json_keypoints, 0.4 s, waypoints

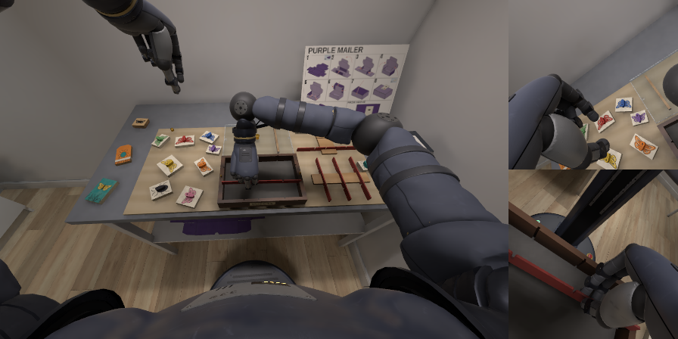R 407 -12 66, 6 1 -100, -100 4 -6, 0, tips 15 40 124, 23 53 125, 6 53 125, -10 43 56, -22 42 51. L 481 129 348, 0 0 -100, -100 0 0, 14, tips 15 -26 124, 15 -66 126, 6 -44 74, -10 -40 66, -21 -39 60. Base. Camera 123 -4 524, 58 -4 -81, -6 -100 0
{"right": {"points": [399.4, -13.3, 185.9, 417.1, -12.7, 66.8, 397.1, -11.9, 65.5], "thumb": [14.9, 40.0, 123.9], "index": [23.4, 52.7, 125.0], "middle": [5.9, 53.1, 124.7], "ring": [-10.1, 43.0, 55.8], "little": [-22.2, 41.9, 50.8]}, "left": {"points": [480.7, 129.3, 468.0, 463.8, 129.2, 348.0, 497.7, 129.3, 348.0], "thumb": [14.8, -26.2, 124.1], "index": [15.5, -66.4, 125.6], "middle": [6.2, -43.8, 74.2], "ring": [-9.7, -40.2, 65.9], "little": [-21.1, -39.4, 59.7]}, "base": [0.0, 0.0, 0.000]}

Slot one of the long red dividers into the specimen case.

{"right": {"points": [395.0, -12.0, 182.9, 410.5, -12.6, 63.5, 390.5, -12.6, 62.6], "thumb": [18.1, 55.5, 117.9], "index": [22.2, 45.0, 122.3], "middle": [5.4, 46.5, 122.0], "ring": [-10.2, 43.2, 55.7], "little": [-21.8, 42.0, 50.9]}, "left": {"points": [480.3, 129.0, 467.5, 463.2, 128.9, 347.5, 497.3, 128.9, 347.5], "thumb": [14.8, -26.1, 124.1], "index": [15.3, -66.8, 125.6], "middle": [6.0, -43.7, 74.3], "ring": [-9.8, -39.8, 65.7], "little": [-21.4, -39.5, 59.2]}}
